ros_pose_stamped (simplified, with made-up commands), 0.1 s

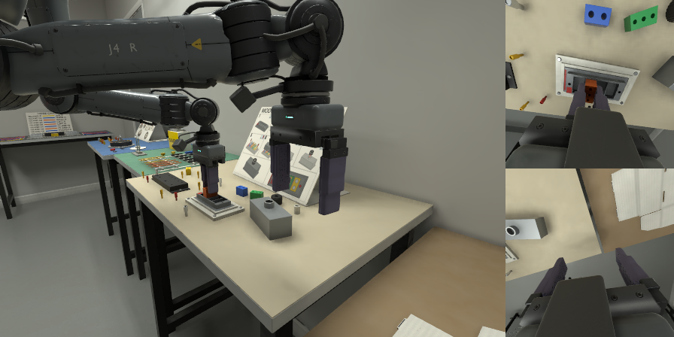R 269 -369 155, 0 0 -100, -14 -99 0, 94. L 319 11 54, 0 0 -100, 0 -100 0, 19. Base. Camera 2 -600 280, 59 77 -25, 79 -61 -2
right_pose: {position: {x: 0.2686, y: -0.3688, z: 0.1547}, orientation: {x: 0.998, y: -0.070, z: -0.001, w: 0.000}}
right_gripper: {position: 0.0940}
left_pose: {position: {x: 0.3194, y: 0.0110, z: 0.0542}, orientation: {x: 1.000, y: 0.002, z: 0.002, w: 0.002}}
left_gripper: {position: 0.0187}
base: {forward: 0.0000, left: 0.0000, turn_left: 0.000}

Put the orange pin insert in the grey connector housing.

right_pose: {position: {x: 0.2683, y: -0.3689, z: 0.1547}, orientation: {x: 0.998, y: -0.070, z: -0.001, w: 0.000}}
left_pose: {position: {x: 0.3183, y: 0.0108, z: 0.0516}, orientation: {x: 1.000, y: 0.002, z: 0.001, w: 0.002}}
left_gripper: {position: 0.0000}
